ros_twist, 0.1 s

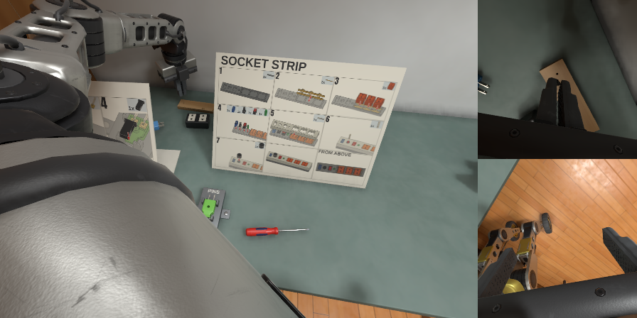R 270 -353 1140, 0 0 -100, 0 -100 0, 110. L 402 650 864, 2 12 -99, 99 -13 0, 5. Base. Head 46 53. Camera 92 53 1331, 42 43 -80, 72 -70 0

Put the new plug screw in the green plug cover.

right_twist: {linear: {x: 0.000, y: 0.000, z: 0.000}, angular: {x: 0.00, y: 0.00, z: 0.00}}
right_gripper: {position: 0.110}
left_twist: {linear: {x: -0.044, y: -0.068, z: 0.074}, angular: {x: -0.06, y: 0.06, z: -0.61}}
left_gripper: {position: 0.000}
cmd_vel: {linear: {x: 0.000, y: 0.000}, angular: {z: 0.00}}
head: {pan: 0.00, tilt: 0.00}
